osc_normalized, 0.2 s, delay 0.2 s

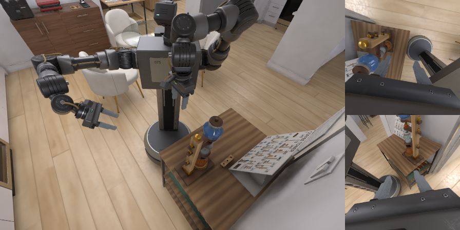R 485 -247 379, -7 80 -60, 100 8 0, 60. L 457 45 487, 0 -1 -100, -85 -52 1, 60. Base. Camera 921 3 953, -64 2 -77, 1 100 2

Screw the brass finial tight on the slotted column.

done
